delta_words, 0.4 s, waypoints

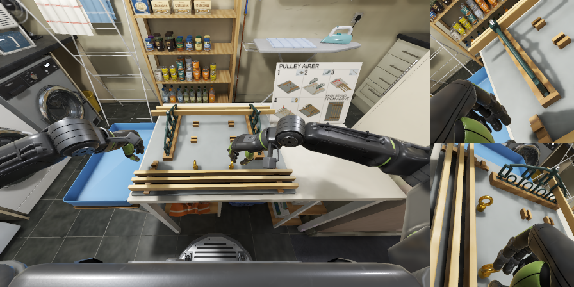R 89 454 297, -2 100 0, -88 -2 48, 14, tips 15 34 123, 21 61 125, 4 64 125, -13 64 122, -28 66 109. L -275 418 300, 0 100 -3, 2 -3 -100, 19, tips 15 -30 124, 21 -64 126, 4 -64 125, -13 -64 122, -28 -66 110. Base. Head 0 50. Camera 546, 0 77 64, 100 0 0

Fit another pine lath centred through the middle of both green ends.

R right 15 up 5 near 7 tipnear 1 cw 23 tipright 1 open 3t499497501i500503501m500499500r500500500l500500500 L right 10 down 2 near 1 open 1t500500500m500500500r500500500l500500500 B500500500
